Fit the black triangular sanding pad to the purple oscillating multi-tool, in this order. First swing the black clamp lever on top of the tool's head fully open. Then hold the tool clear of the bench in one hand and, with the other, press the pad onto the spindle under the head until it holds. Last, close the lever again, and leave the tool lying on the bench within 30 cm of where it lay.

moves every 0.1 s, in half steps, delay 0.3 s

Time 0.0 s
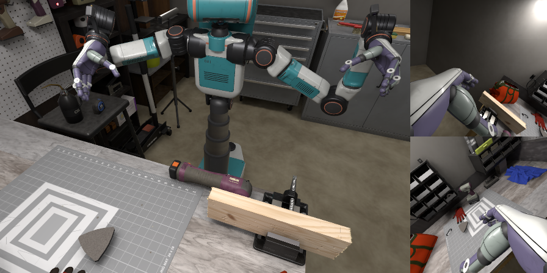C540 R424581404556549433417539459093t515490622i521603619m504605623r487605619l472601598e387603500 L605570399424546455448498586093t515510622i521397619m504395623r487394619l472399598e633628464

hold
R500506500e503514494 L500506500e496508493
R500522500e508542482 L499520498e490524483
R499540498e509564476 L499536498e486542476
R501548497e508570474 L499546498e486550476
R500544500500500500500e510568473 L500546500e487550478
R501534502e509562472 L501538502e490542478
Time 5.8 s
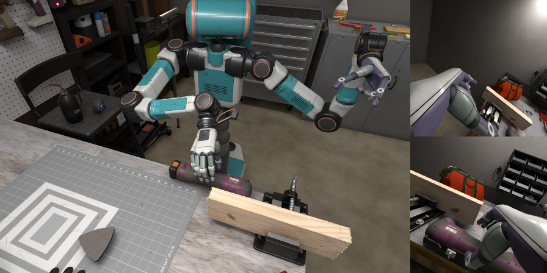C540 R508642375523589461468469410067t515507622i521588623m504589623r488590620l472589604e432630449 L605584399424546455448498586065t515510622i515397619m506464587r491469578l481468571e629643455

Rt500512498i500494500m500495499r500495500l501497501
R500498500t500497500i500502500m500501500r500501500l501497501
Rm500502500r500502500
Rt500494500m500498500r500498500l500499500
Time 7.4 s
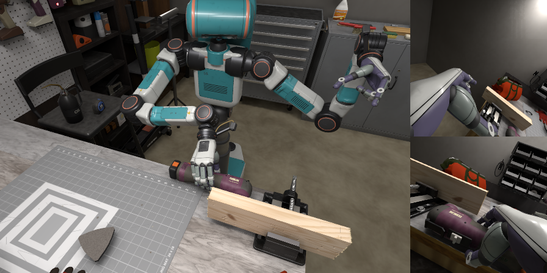C540 R508651375523589461468469410058t515509622i521588623m504575623r488574620l472584606e431634451 L605584399424546455448498586065t515510622i515397619m506464587r491469578l481468571e628643455

Rt503534489i500484499m500484496r500494499l500501500
R497498499500500500500
Ri500484498
Rt504535488r500495499l500499500
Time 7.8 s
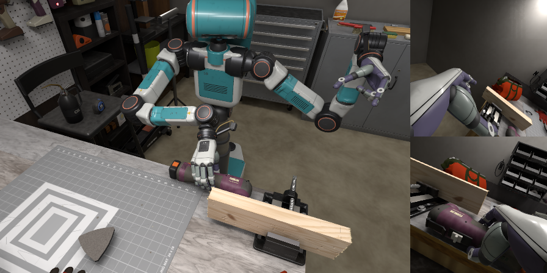C540 R508652376523589461468469410046t515517622i520580624m504575623r488577620l472584606e431634451 L605584399424546455448498586065t515510622i515397619m506464587r491469578l481468571e628643455

R500494500 L500502496501500502500t500498500i500501501
R502472503 L504518472505500513500t500495500i500504501e503510517
R502446508m501485495l500502500 L508536447511498526500t500492500i500507502e500520523
R503416510 L494546430515500533500t500490500i500509503
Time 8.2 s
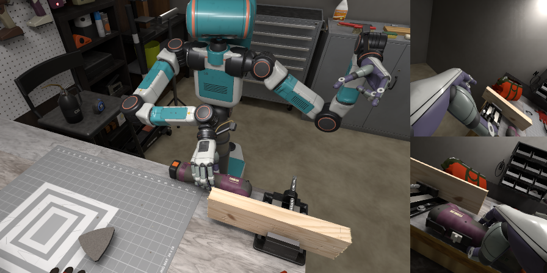C540 R508652375523589461469469410044t515517622i521579623m503574623r488574619l473585606e431634451 L605584399424546455448498586065t515510622i515397619m506464587r491469578l481468571e628643455

R499400514496500498500e498454485 L466546422514502536500t500490499i500507502
R488400516493504495500i500488499r500498500l500499500e491456492 L433534433510504529500t500489493i500507499
R479410515490506494500e487468498 L410518448506506522500t500489487i500509492
R468418516485510490500e478476506 L398506467502506515500t500491487i500510487
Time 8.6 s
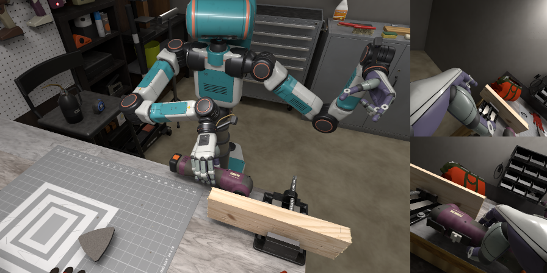C540 R508643376522590462468470410045t516516622i521578623m503574623r487573619l473586605e431630449 L605590388417536458450483585053t515502622i515404621m506464587r491469578l481468571e628647458

R459422517480514486500t502536487l500502499e469484511 L392500477499506510500t501491490i501510485
R453424518478514485500e467490515 L390494486498508508500t501491494i501510491
R450428518478516485500r501498500l500504499e466494517 L387490489497508506500t501490496i501510496
R447432517477518484500l499505499e467496519 L387488492495508507500t501490498i501510499
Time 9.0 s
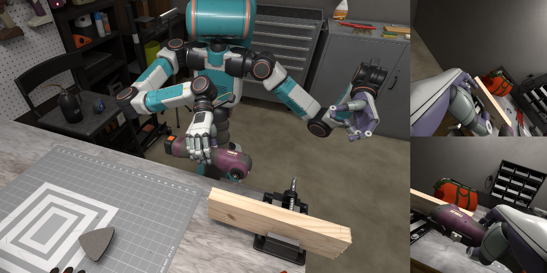C540 R504624379525585454462465414045t516516622i521578623m504574623r487573619l473585605e428623449 L586595375410523464458469585033t515488611i515416615m506464587r491469578l481468571e624650454

R445434516476518482500e465498520 L388486494494508506500t501496499i501506499
R443436517474518483500e468502521 L389484500493508504500t501497500i501506500
R444438519474518483500r500498499l500499500e473502521 L389482509493508504500i500503500e476482451
R443440522473518481500e474504522 L390478513491508505500e463486445
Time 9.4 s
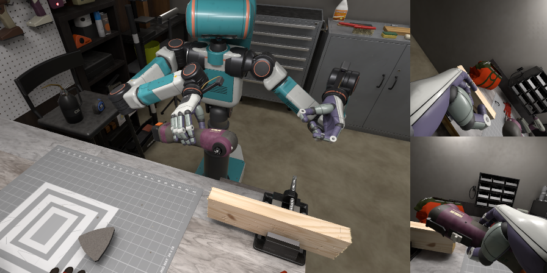C540 R495611381528574439450457425045t515516622i520578623m504574623r487574620l473588604e422622452 L565594372407518468464469588017t517477605i517426606m506464587r491469578l481468571e622647449

R439444519472520479500e475508521 L389478516491510505500i500501499e454488441
R440452516472520479500t505536487r500496499l500503499e478510522 L389480516492510502500t500498499i501505498m500501498r500500498l501500498e440492437
R442458515470520480500e480514521 L392480514492508502500t500500499i500501500m500500499r500500499l501500499
R441462518470520480500e483516522 L393478516490508503500t500498499i500501499
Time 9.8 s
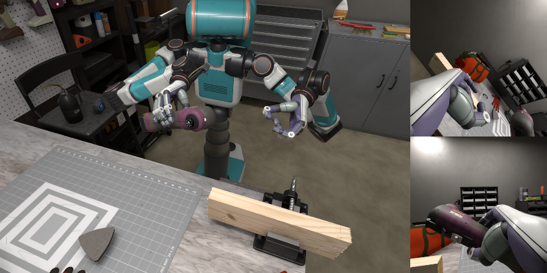C540 R480596384527554420432452445045t514516622i520577623m503574623r488574619l472590604e415623457 L537591373404512474471472592009t518473604i518433606m506464587r491469578l481468571e617643438

R441470518472520479500e483520522 L393480519490508503500t500499501i500498501m500500501r500500501
R441478518470522480500e487522521 L393480523490508503500t500499501m500500501
R440486516470522480500e490526522 L394480529490510503500
R440490516472520479500e491528524 L396480535489510504500
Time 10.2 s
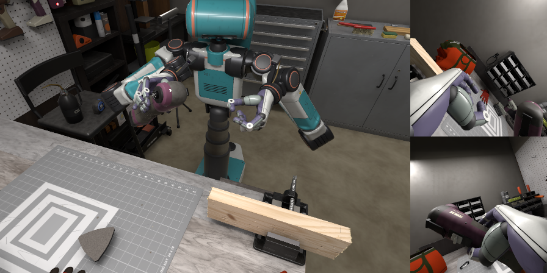C540 R468587387521534408419453464045t513516622i520577623m503574623r487574619l472593603e411626462 L515587375403509479477476594007t518472603i518435605m506464586r491469577l481468570e602642424

R440496516473520481500e493530523 L398480539489510504500
R440502516471522482500e494532522 L399480541488510503500
R441508514470522480500e499532522 L399480541488510503500
R443512513472520479500t507536487r500497500e500530521 L400480540490510503500
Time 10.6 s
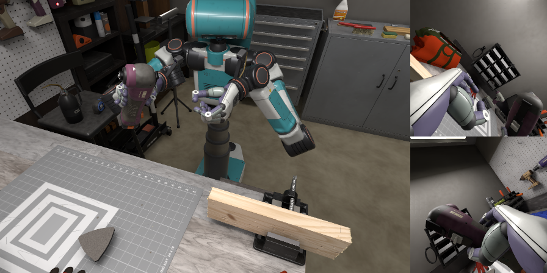C540 R453583390508507401408463490044t513516622i520577623m503574623r487574619l472593603e408632468 L488582381401505486486484598006t518470604i518434605m506464587r491469578l482468570e582642415

R444514514472520479500e511544519 L400480540490510503500
R444518514470522480500e526562517 L398482539488508503500
R444520512471520482500e537568516 L403482536488508503500
R457516509478516485500e538558510 L422488525e445478497
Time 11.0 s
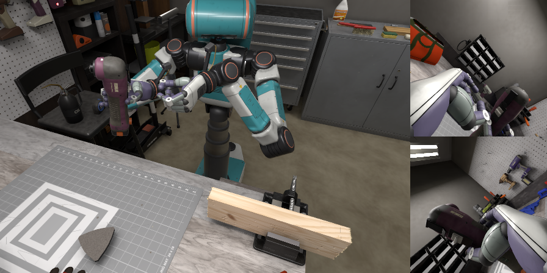C540 R438585393492485401403478511044t513516622i520577623m503574623r487574619l472593603e407639473 L465578390400502494493492599006t518470604i518434605m506464587r491469578l482468570e562640411

R472508507485512490500e533542504 L447494512498502501500e474472492
R490498506493506495500 L476496507e492482493
hold
hold
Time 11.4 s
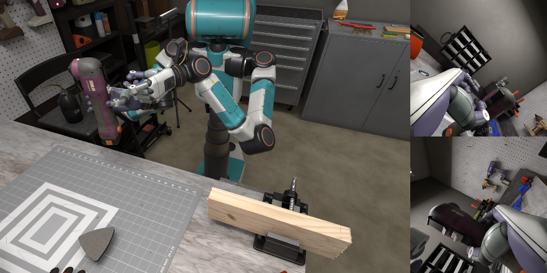C540 R425590395475468409404496528044t515517622i520579623m503574623r487574619l472593603e414653477 L444575397400501499499500600006t518470604i518434605m506464587r491469578l482468570e545636411

R500494500t504534488i500486499r501496499 L503498501
L500498500
hold
R501494502
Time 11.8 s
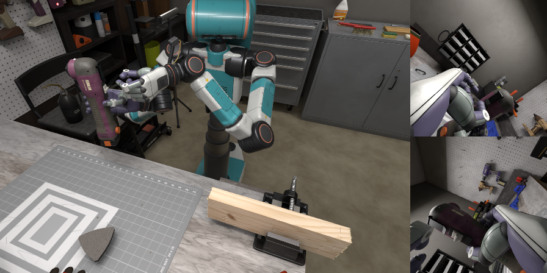C540 R424590396472466410405499530044t515518622i520579623m503574623r487574619l472593603e417656477 L441575398400500499499500600006t518470604i518434605m506464587r491469578l482468570e544634410

hold
R504494502 L505496504
L507496505
R504492502
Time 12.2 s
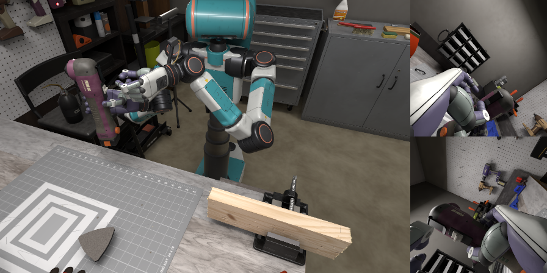C540 R424590396471466411405499531044t515518622i520579623m503574623r487574619l472593603e417656477 L440575398400500500500500600006t518470604i518434605m506464587r491469578l482468570e544634410

hold
hold
hold
L489498504e501484495
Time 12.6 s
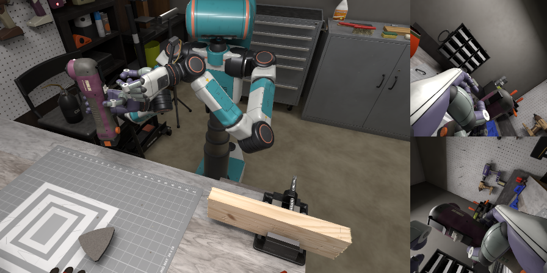C540 R424590396471466410405499531044t515518622i520579623m503574623r487574619l472593603e417656477 L441575398400500499499500600006t518470604i518434605m506464587r491469578l482468570e544634410

L475498505497502499500e499470491
L466498506498502497500e487474494
L464500505498500497500e475486501
L468500505e474492503
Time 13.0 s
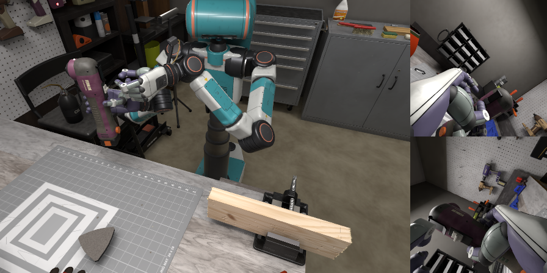C540 R424590396471466410405499531044t515518622i520579623m503574623r487574619l472593603e417656477 L440575398400500499499500600006t518470604i518434605m506464587r491469578l482468570e544632410

L480498505
L492498502
R503494501
Rt503534488i501485499m501484495
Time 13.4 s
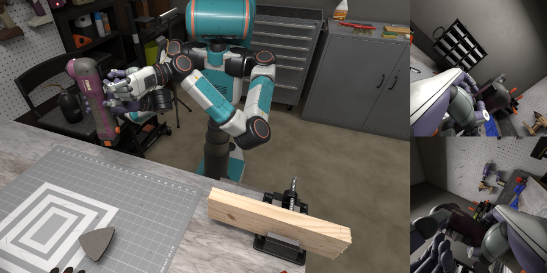C540 R424590396471466410405499531044t515518622i520579623m503574623r487574619l472593603e417656477 L432575399400502500500501600006t518470604i518434605m506464587r491469578l482468570e540628409

hold
Lt500498500i500502500
Lt500495500i500501500
hold
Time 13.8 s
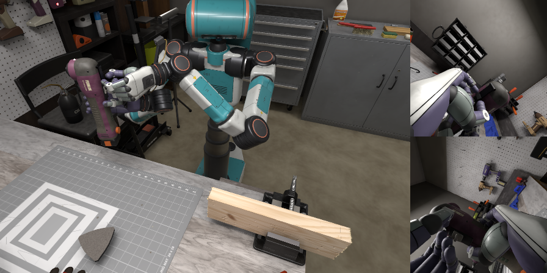C540 R424590396471466410405499531044t515518622i520579623m503574623r487574619l472593603e417656477 L431575399400502500500501600006t518470604i518434605m506464587r491469578l482468570e539628410

hold
hold
Lt500499500
Lt500498500
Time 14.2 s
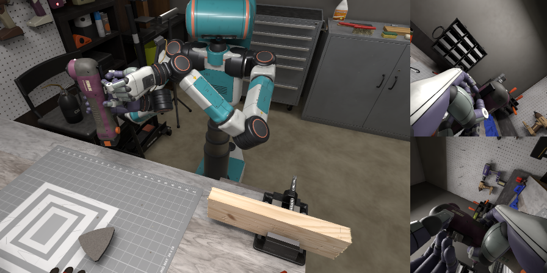C540 R424590396471466411405499531044t514518622i520579623m503574623r487574619l472593603e417656477 L431575399400502500500501600002t518467604i518434605m506464587r491469578l482468570e539628410

hold
Lt500498500
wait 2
Lt500499499
hold
Lt500499500
Lt500501500i500501499
Lt500500498i500505497m500500499r500500498l501500499
Lm500501497r500501497l501500498
Lt500499499m500501496r500501496l501500498
Lt500498499i500503499r500501496l501500498
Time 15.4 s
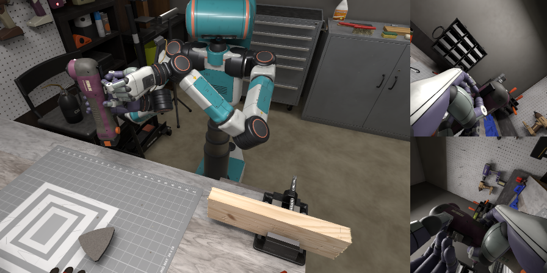C540 R424590396471466410405499531044t514518622i520579623m503574623r487574619l472593603e417656477 L431575399400502500500501600000t518462604i518434605m506464587r491469578l482468570e539628410

Lt501497499i501504499m500501497r500501496l501500498
Lt501496499m500501497r500501496l501500497
Lt501495498i501505498m500501496r500501496
Lt500494497i501506497l501500498
Li501507497m500501497r500500497l501500498
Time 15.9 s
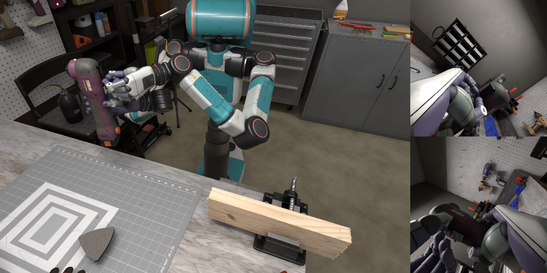C540 R424590396471466411405499531044t514518621i520579623m503574623r487574619l472593603e417656477 L431575399400502500500501600000t518462603i518438604m507465583r492470574l482468567e539628409

Lt500493496i501508496m500501496r500501496l501500497
Lm500501496r500501496l501500496
Lt501492496m500501496r500501496l501500496
Li502509496m500501496r500500496l501500497
R501494502 L501498502
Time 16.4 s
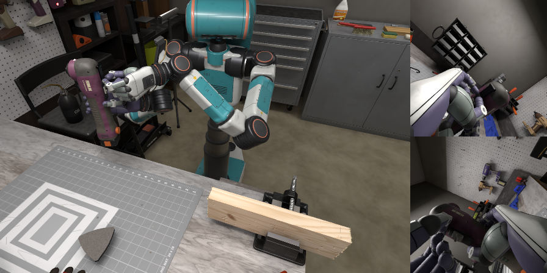C540 R424590396471466410405499531044t514518621i520579623m503574623r487574619l472593603e417656476 L431575398400502500500501600000t518462603i519438604m507466577r492471570l482469562e539628409

R502494499 Lm500500497r500500497l501500499
Rm502484495r500497500
hold
R503494501
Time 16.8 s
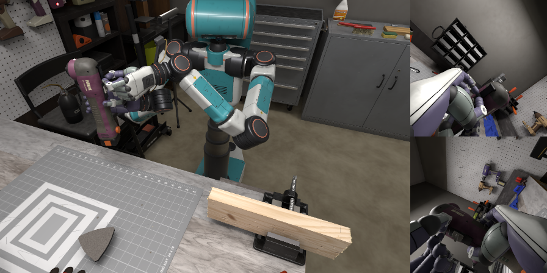C540 R424590397471466411405499531044t514518622i520579623m503574623r487574619l472593603e417656477 L431575399400502500500501600000t518462603i519438604m507467573r492471566l483469558e539628410

hold
Lt500491495i501510495m500500499r499499498
Lt501489493i502512493
Lt501487492i502514492
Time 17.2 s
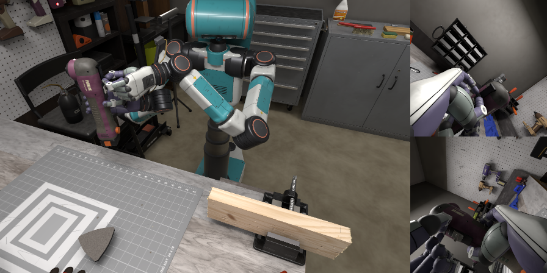C540 R424590396471466410405499531044t515518622i520579623m503574623r487574620l472593603e417656477 L431575399400502500500501600000t518462604i519438604m507467571r492472564l483469557e539628410

Lt502484490i503516490
Lt502484489
Lt503483489i504517489m500500501r500500499
Lt503483488i504517488
Lt503482488i504518488
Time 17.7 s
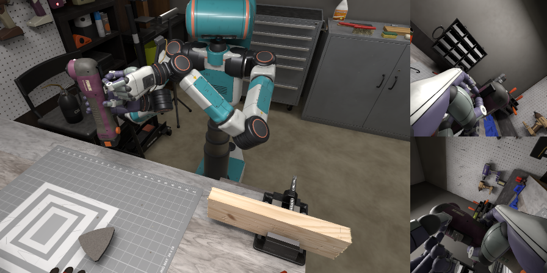C540 R424590396471466410405500531044t515518621i520579623m503574623r487574620l472593603e417656476 L431575399400502500500501600000t517462604i518438605m507467570r492471564l483469557e539628409

hold
Lt503481487i504519487
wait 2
L504496502
L509494504
R502492503 L516490504500500496500t502483488i503517488m500500499
L517488502499500491500t502486491i503515491l501500500
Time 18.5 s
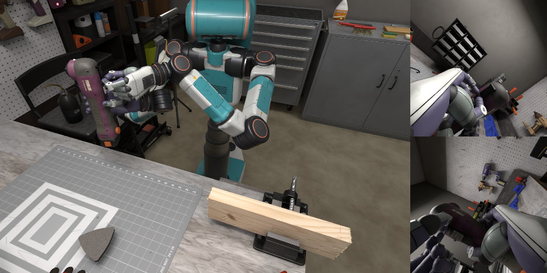C540 R424590396471466410405500531044t515518621i520580623m503574623r487574620l472593603e417656476 L431575399400502500500501600000t518462604i519438605m507467571r492471564l483469557e539628409

L517484502499500482500t502484489i503516489
L518482503500500472500t503482488i504518488
L518482503500500468500t502486492i503512493
R501494502t505533489i501486499r500495499 L517480502500500465500e509428488
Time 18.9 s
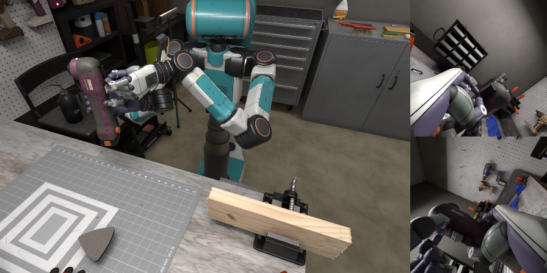C540 R425590396472466410405499530044t514518621i520579623m504574623r487574620l472593603e417656476 L433575399400505500500501600000t518462604i519438605m507467570r492471564l483469557e541626409

L513482502500500472500t499506504i500500502m499496517r499497514l499499514
L507490505499500487500t499503503i500502501
Lt499501502
L501498502t501499499i501503498m500499504
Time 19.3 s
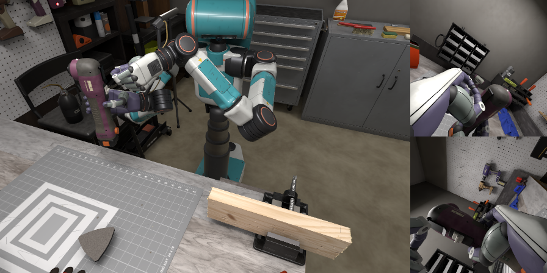C540 R424590396471466410405499531044t513518621i520579623m504574623r487575620l472593603e417656477 L437572399403525500500501600000t518455601i520446601m507467570r492471564l483469557e542612406

Lt501498498i501504497m501502496r500501496l502501496
R501494502 L506496503t500500499i500502498m500501497r500501497l502500497
Rt506533489 L524492502t500505502i499497500l501500499
L540486502t500508500i499490502m500499502r500500501l500499502
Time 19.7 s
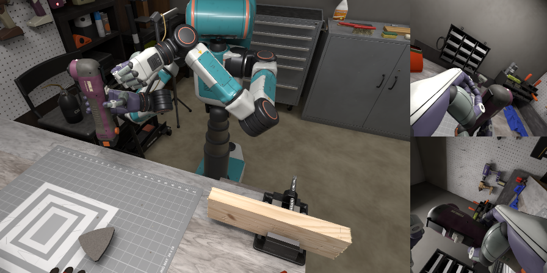C540 R424590396471466410405499531044t513518621i521579623m504574623r487574619l472593603e417656477 L438570399406534500500501600000t517458604i520445603m506464586r491468578l482468570e542609405

L546482503t499511500i498487503m500499503r500500502
L537482504t500510501m500499503l500499502
L520490502t500507502l500499502
Lt500504501l500500502
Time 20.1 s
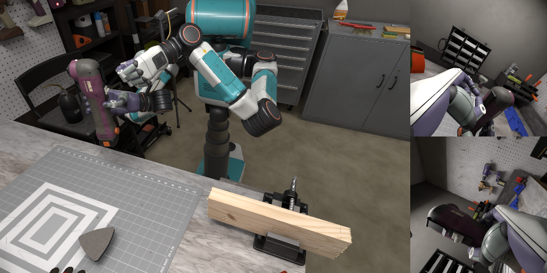C540 R424591396472466410405499531044t514518621i521579623m504574623r487574619l472593603e417656477 L442569399406534500500501600000t518462604i519443603m506465584r492469576l483469567e545609405

Ll500500502
R502492503t506534489i500486499
hold
hold
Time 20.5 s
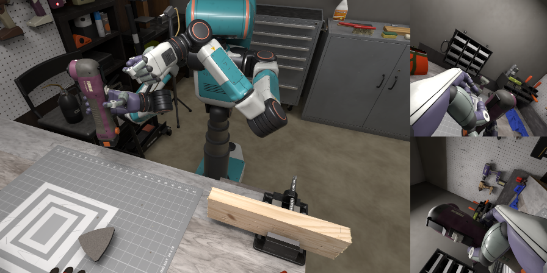C540 R424591396471466410405499531044t514518621i521579623m504574623r487574619l472593603e417656477 L447567399406534500500501600008t517472605i518433606m506464587r492469578l482468569e548608404

hold
hold
L494506501500500507500
L482514501498498517500
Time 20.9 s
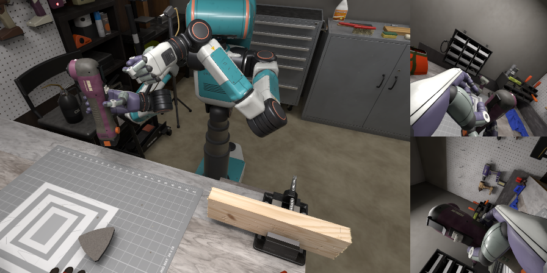C540 R424591396471466410405499531044t514518622i520579623m504574623r487574619l472593603e417656477 L447567399406534500500501600009t517473604i518433606m506464587r492469578l482468570e548608404

R501494502 L471520503500498523500
L468522505499498526500
L468522505497498527500e484554512
L467522503498498529500e481554516
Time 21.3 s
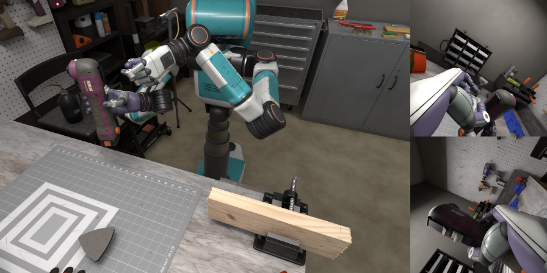C540 R424590396472466410405499531044t514518622i520579623m504574623r487574619l472593603e417656477 L445569399404528499499502600009t517473604i518433606m506464587r492469578l482468570e547612405

L466520501499498526500
L467518503499498522500
L473510504
Rt506534489 L480502502500500504500
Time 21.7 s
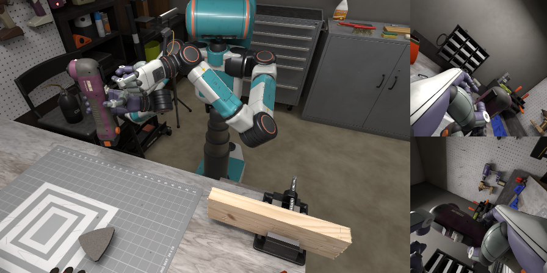C540 R424590396471466410405499531044t514518622i520579623m504574623r487574619l472593603e417656477 L437573399400508498498502600009t517473604i518433606m506464587r492469578l482468570e543624407

L492498502
hold
hold
hold
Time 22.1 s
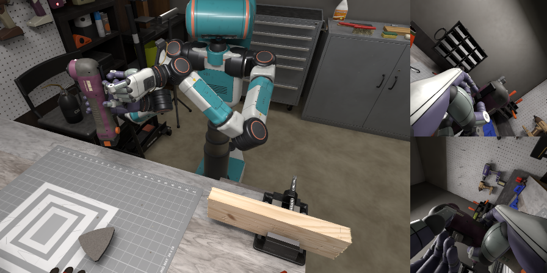C540 R424590396471466410405499531044t514518622i520579623m504574623r487574619l472593603e417656477 L431576399400498497497502600009t517473604i518433606m506464587r492469578l482468570e538631411

hold
hold
L497498502
L494498501
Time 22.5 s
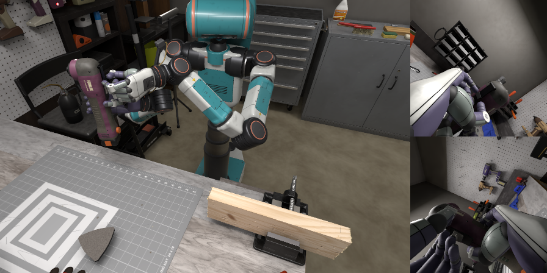C540 R425590396472466410405499530044t515518622i520579623m504574623r487574619l472593603e417656477 L431576399400498497497502600009t517473604i518433606m506464587r492469578l482468570e538631411

hold
Rr501497500 Li500499500
hold
hold
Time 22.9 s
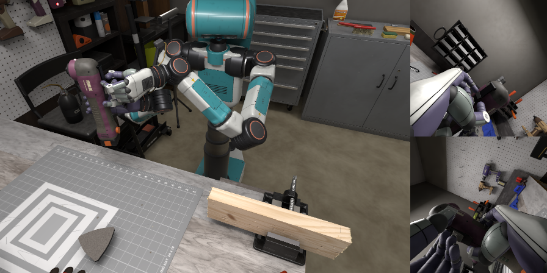C540 R424590396471466411405499531044t515518622i520579623m504574623r487574619l472593603e417656477 L430576399400498497497502600009t517473604i518433605m506464587r492469578l482468570e537631411

Rr500499500 Lt500498500i500502500
Lt500495500i500505500
hold
Li501505499
Lt500498500i500500499
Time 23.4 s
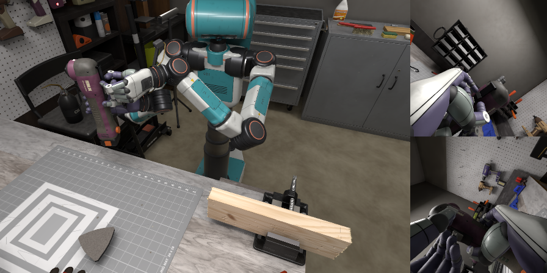C540 R424590396471466411405499531044t515518622i520579623m504574623r487574620l472593603e417656477 L430576399400498497497502600009t517473604i518433605m506464587r492469578l482468570e537631411

Lt500498500
Lt501498499i500499500
Lt500497499
Lt500497500
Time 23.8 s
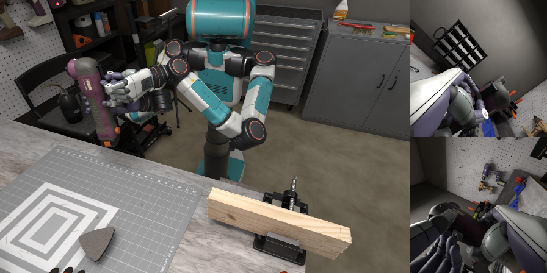C540 R424590396471466411405499531044t516518622i520579623m504574623r487574620l472593603e417656477 L430576399400498497497502600002t517468604i518437605m506464587r492469578l482468570e537631411

Lt500497500
Rt503533489 Lt501498498i501505498m500500499
Lt501491494i502512494m500501496r500501496l501500497
Lt502484489i504518488m500502496l501501496
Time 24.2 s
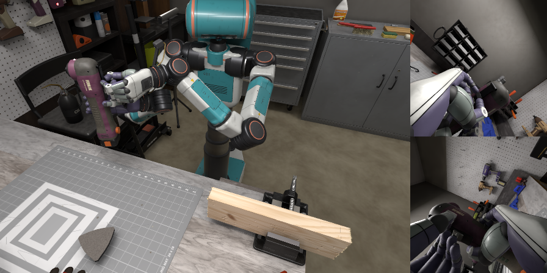C540 R424590396471466411405499531044t516518622i520579623m504574623r487574620l472593603e417656477 L430576399400498497497502600000t517465604i518436605m506464587r492469578l482468570e537631411

Lt502483489i503518488m500502496r500501496l502501496
Lt502482489i504518489m500502496r500501496l502501496
Li503516491m500501496r500501496l501500496
R504492502 Lt503481487m500501496r500501496l501501496
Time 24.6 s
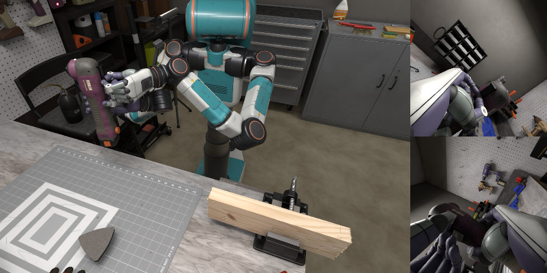C540 R424590396471466411405499531044t515518622i520579623m504574623r487574620l472593603e417656477 L430576399400498497497502600000t518464603i518438603m506465583r492470575l483469567e537631411

Li503515491m500501496r500501496l501501496
Lt503482486m500501496r500501496
Lm500501496r500501496l500500498
Lm500501496r500501496
